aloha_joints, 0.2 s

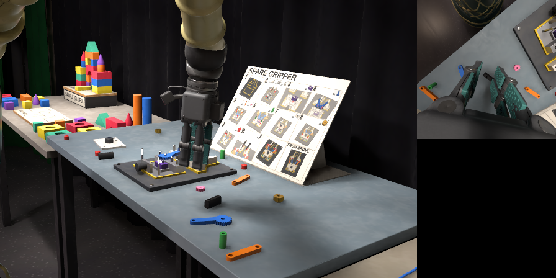R joints 163 53 0 134 -68 -51 -81, 490 -374 119, -4 9 -100, 86 51 1, 29. Torso joints 616. Base. Camera -122 -1125 408, 63 73 -25, 76 -65 2
[2.851, 0.931, 0.000, 2.334, -1.182, -0.893, -1.406, 0.26, 0.616, 0.000, 0.000, 0.000]

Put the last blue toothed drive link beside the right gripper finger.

[2.907, 0.978, -0.057, 2.335, -1.219, -0.951, -1.584, 0.27, 0.617, 0.000, 0.000, 0.000]
